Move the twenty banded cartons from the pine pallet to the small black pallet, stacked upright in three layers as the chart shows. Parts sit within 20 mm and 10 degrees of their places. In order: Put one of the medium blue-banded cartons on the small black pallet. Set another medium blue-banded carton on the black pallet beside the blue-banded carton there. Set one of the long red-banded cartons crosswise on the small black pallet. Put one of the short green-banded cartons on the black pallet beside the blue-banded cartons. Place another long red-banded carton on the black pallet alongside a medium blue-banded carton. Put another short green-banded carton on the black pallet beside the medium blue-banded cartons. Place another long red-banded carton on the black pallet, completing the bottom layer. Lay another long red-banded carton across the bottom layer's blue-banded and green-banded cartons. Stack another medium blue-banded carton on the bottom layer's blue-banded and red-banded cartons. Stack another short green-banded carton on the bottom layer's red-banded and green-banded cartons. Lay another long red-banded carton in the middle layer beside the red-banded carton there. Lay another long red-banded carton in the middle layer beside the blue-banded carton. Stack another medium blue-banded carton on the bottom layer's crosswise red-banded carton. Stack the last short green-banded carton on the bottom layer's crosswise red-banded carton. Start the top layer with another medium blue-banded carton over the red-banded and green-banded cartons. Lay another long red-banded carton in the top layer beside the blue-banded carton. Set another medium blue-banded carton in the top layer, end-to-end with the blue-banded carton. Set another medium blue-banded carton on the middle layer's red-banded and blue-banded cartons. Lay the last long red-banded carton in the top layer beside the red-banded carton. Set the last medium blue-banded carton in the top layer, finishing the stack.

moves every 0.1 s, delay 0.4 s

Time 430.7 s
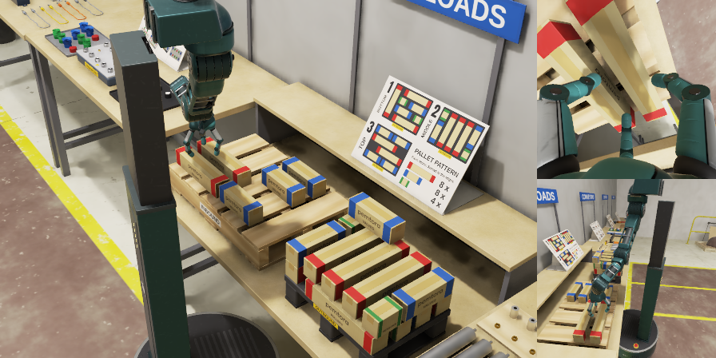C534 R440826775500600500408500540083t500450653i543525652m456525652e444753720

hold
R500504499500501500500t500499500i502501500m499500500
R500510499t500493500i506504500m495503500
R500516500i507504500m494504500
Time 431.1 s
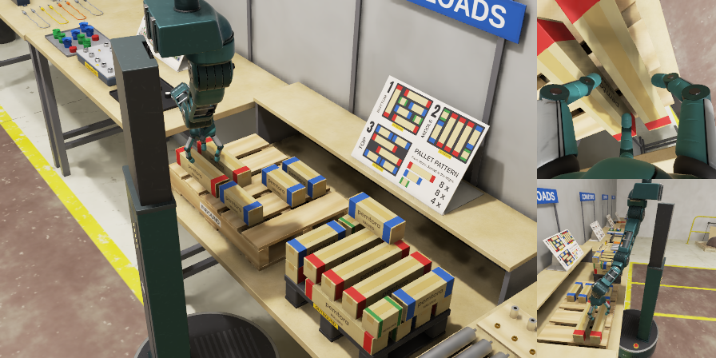C534 R440832775500600500408500540083t500450653i543525652m456525652e444760721

R500519501t500494500
R500516500
R500510500
hold
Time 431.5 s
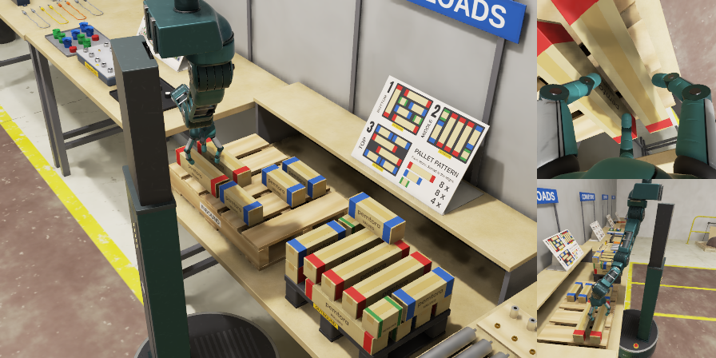C534 R440834775500600500409500541086t500448653i544526652m455526652e444759721

R500501500
hold
hold
Rt500503500i497498500m502499500
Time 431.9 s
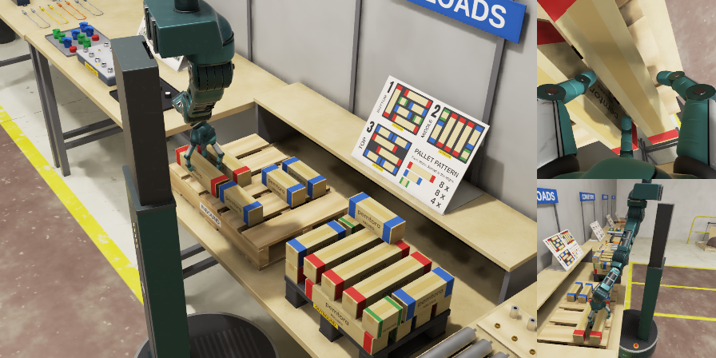C534 R440840775500600500409500541098t500443653i550529652m450529652e443756724

Rt500508500i492496500m507496500
Rt500512500i489494500m510494500
Rt500511500i489494500m510494500
Rt500511500i500500501m510494500
Rt500512500i502501500m510494500
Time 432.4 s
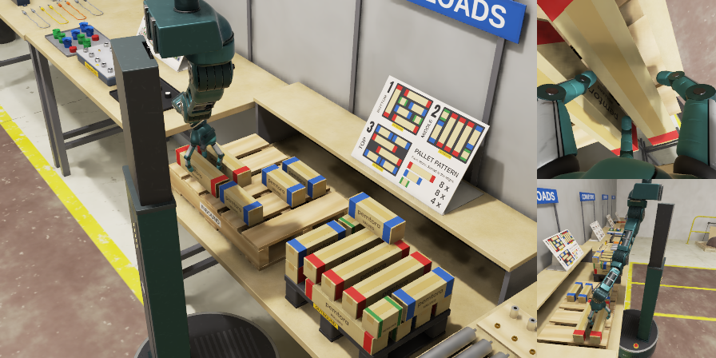C534 R440841775500600500409500541096t500444653i549528652m451528652e443755725

Rt500503499i494497499m504498499
Rt500508497i484491497m511494497
Rt500512495i474485494m517490494
Rt500515496i474485494m519489494
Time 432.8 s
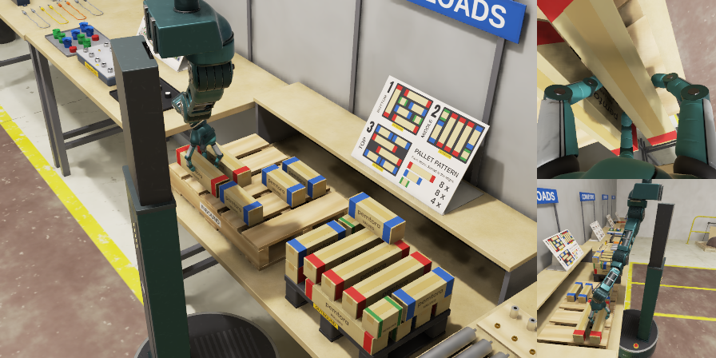C534 R440841775500600500409500541076t500456653i543525653m461522653e443755725

Rt500516496i471483493m520488494
R500495500i471483492m519489493
R500488500
R500478499499500500500m516491494
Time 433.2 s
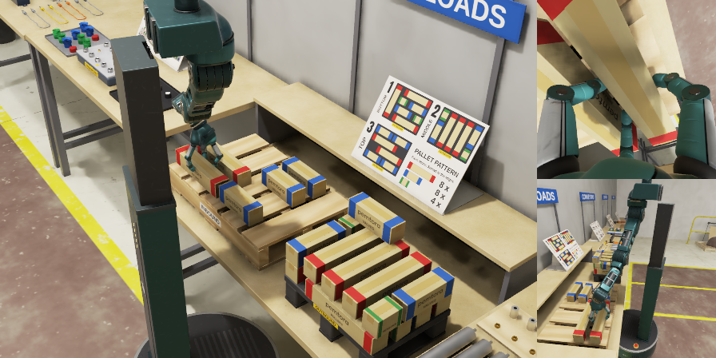C534 R440841775500600500409500541068t500462651i543525652m467519651e443755725

R500471498498500500500
R500468501494500499500
R500472504491500498500
R501476509491498499500
